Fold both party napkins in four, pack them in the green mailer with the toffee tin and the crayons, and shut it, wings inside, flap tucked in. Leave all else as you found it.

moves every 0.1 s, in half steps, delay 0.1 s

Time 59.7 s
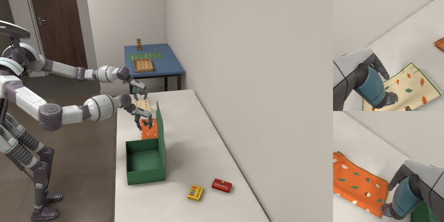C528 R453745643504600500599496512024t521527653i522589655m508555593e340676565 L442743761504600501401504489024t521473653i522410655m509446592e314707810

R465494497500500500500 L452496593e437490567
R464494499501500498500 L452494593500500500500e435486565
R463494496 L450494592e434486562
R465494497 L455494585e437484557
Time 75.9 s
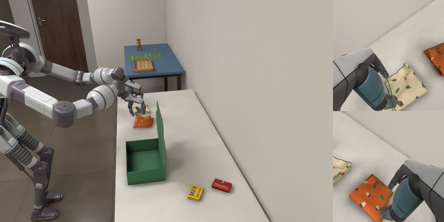C528 R441741686504600501599496512035t521520653i521596655m509554593e350683584 L435739747504600501401504488035t521480653i521404655m509445593e312714805

hold
hold
R498500499 L498498499
R498500499 L496498499
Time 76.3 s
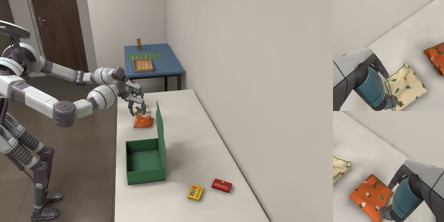C528 R441741686504600501599496512035t521520653i521596655m509554593e350683584 L435739747504600501401504488035t521480653i521404655m509445593e313714805

hold
L498498499
hold
hold
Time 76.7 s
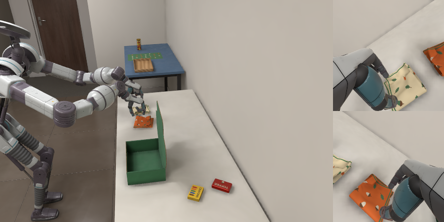C528 R441741686503600501599496512035t521520653i521596655m509554593e350683584 L435739747504600500401504488035t521480653i521404655m509445593e313714806

R507502537499500513500 L510516513499500513500
R516506573497500525500 L520530525497500525500
R523510593501500530500e546492607 L525538534491500529500
R528520582504500527500e536496598 L525542534487500527500
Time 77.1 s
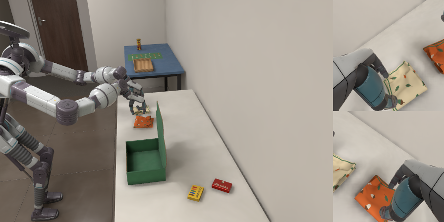C528 R441741693495600500599505512035t521520653i521596655m509554593e354682593 L436742749495600500401495488035t521480653i521404655m509445593e315713804

R531528553504502521500e524504581 L524538520489500522500
R533542524503502514500e513512563 L523534507494500515500
R534548507503500510500 L520534499497498507500
R529550503502500505500 L515534500500498504500
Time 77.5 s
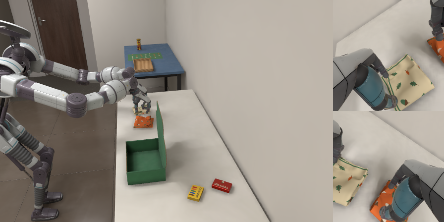C528 R447748706478598502597522511035t521520653i521596655m509554593e360683611 L440750754479597492403478489035t521480653i521404655m509445593e321710798

R518550503499500502500 L510532502501500503500
R508536501 L507518503
R498488499500500496500 L501478498500500496500
R494444489501500492500 L497440490501500492500
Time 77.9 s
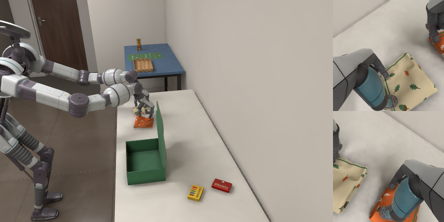C528 R451757706475597502596525512035t521520653i521596655m509554593e360687618 L443756754476597492404475489035t521480653i521404655m509445593e323710795

R490436461501500492500e495474438 L498438467501500492500
R484462433500500494500e486482421 L502464441e516494483
R486486417501500496500e478492416 L508492421501500496500e520498467
R489494414e474496421 L515500420
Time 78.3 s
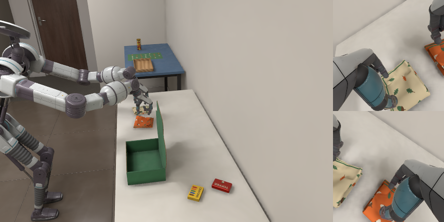C528 R449747699480598502597519512035t521520653i521596655m509554593e359683606 L443746748481598492403480489035t521480653i521404655m509445593e324709795

R491506419e477500435 L513514425
R497518432497500503500 L512520438501500503500
R511532461497500507500 L515532463501500507500
R523546485496500509500 L518542488501500509500
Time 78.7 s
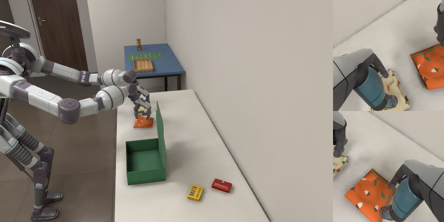C528 R447748682481598502597519512035t521520653i521596655m509554593e354683592 L446748732481598493403481488035t521480653i521404655m509445593e329709785

R522554500497500507500 L516544502500500506500
R514540503 L509528504
R499486502500500496500 L496480505501500496500
R484434502500500489500e497472471 L483434510502500490500
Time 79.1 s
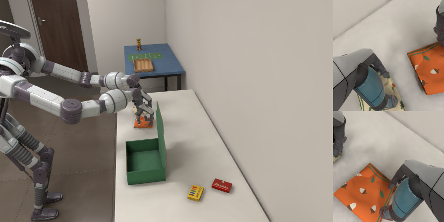C528 R451757681475597501596524511035t521520653i521596655m509554593e355686598 L449755731476597494404476488035t521480653i521404655m509445593e331709780

R464426509498500482500e490470455 L457428532507502483500
R442458520496498479500 L432456557508502480500
R433486527497498480500 L420484571508500480500
R440488526500500478500 L426490572504500480500e417526600
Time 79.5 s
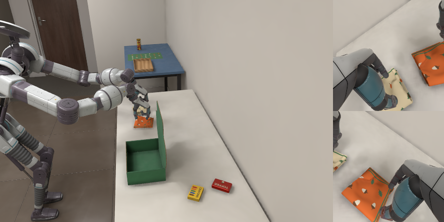C528 R445747682487599499598513512035t521520653i521596655m509554593e353682590 L441744737487599498401487489035t521480653i521404655m509445593e324711792

R463496513 L452496545
R484500502501500496500
L501500498
hold
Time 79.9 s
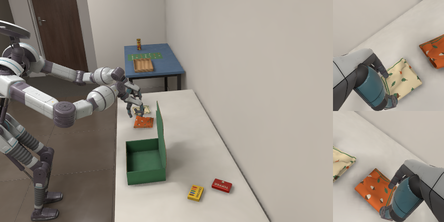C528 R437744686497600499599503512035t521520653i521596655m509554593e350684584 L431742747497600499401497488035t521480653i521404655m509445593e312714806

hold
hold
R499498504 L499500504
R501500503 L500502504
